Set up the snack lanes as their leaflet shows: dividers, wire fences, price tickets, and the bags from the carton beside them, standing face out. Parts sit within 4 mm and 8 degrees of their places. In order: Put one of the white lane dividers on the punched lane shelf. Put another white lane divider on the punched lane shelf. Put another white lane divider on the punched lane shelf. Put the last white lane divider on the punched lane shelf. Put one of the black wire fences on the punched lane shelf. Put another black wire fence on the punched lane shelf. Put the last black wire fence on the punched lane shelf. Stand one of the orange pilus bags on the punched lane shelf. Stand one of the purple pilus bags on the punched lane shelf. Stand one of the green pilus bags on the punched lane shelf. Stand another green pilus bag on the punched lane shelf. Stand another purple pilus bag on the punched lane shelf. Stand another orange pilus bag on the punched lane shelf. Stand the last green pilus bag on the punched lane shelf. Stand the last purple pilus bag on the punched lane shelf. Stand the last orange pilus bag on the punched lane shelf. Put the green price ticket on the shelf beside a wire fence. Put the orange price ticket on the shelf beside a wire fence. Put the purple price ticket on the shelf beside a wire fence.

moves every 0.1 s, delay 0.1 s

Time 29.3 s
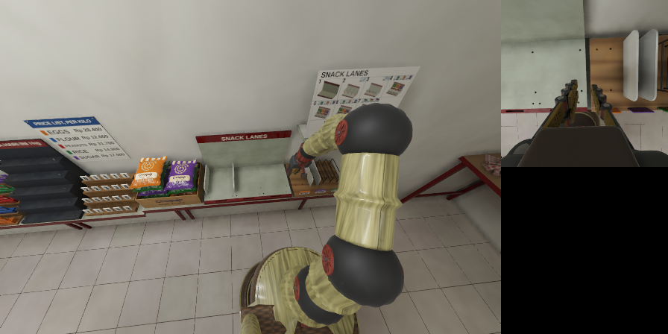C553 R562699391496597525599502511029e556552306 E494553

R555499504
R553499503
R545499502
R534499502
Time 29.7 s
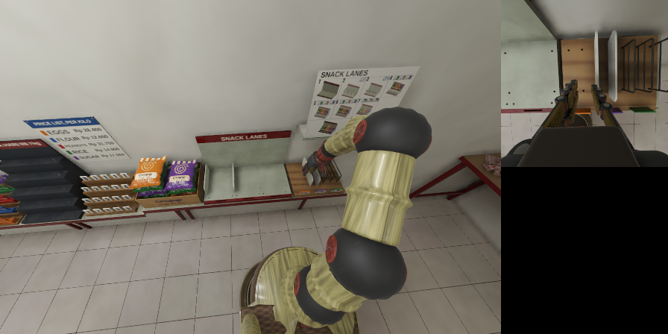C553 R588700393495597525599502511029e566555308 E494553

R518498501
R505499499
hold
hold
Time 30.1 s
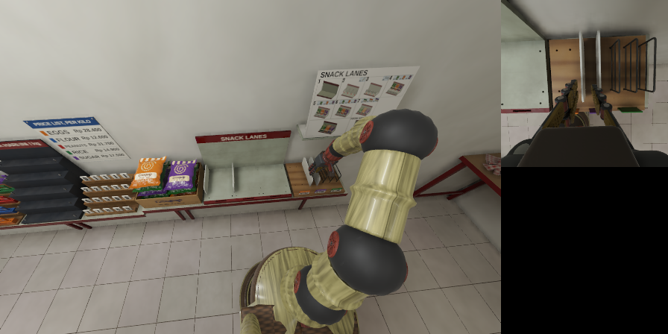C553 R595700393496597525599501511029e571557309 E494553

hold
hold
R498498499
hold
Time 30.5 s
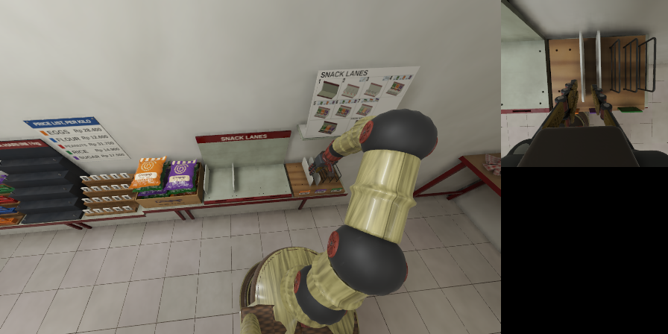C553 R595700393496597525599501510029e571557309 E494553

hold
hold
R498507506500500499500
R497516513
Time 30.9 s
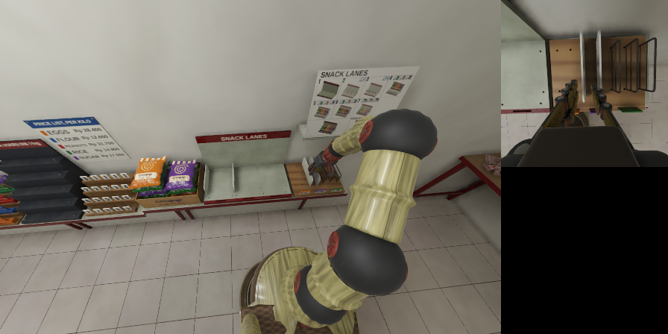C553 R594700394497597525599501510029e570557309 E494553

R497522514
R499522510
R499520505
R499516503
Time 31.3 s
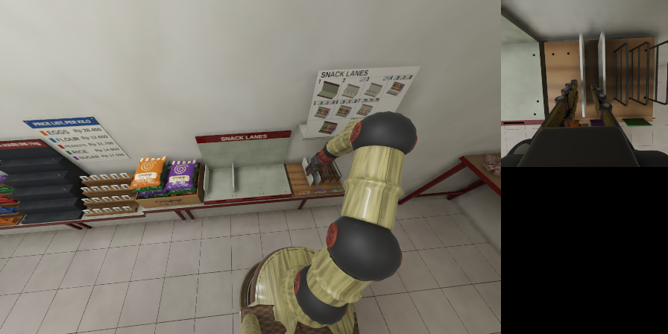C553 R594710399497597525599500510029e572563316 E494553

R499509501
hold
hold
R499498499501501499471
